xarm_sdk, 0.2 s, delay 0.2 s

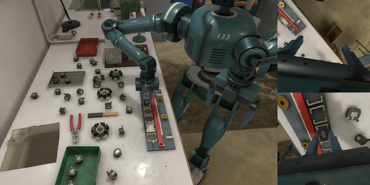R 297 -164 858, 1 -1 -100, 76 -65 1, 31. L 351 225 1101, 0 0 -100, 0 100 0, 110. Base. Camera 847 340 1568, -52 -53 -67, -71 71 -1
right.set_servo_cartesian([297.0, -163.7, 857.7, 179.5, 0.0, 49.6])
right.set_gripper_position(243)
left.set_servo_cartesian([351.2, 224.8, 1100.5, -180.0, 0.0, -179.9])
left.set_gripper_position(850)
base.move(0.0, 0.0, 0.0)

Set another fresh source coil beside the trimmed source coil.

right.set_servo_cartesian([336.0, -248.1, 886.1, 175.5, 3.8, 59.5])
right.set_gripper_position(241)
left.set_servo_cartesian([351.0, 224.7, 1100.6, -180.0, 0.0, -179.9])
base.move(-0.1, 0.0, 0.0)
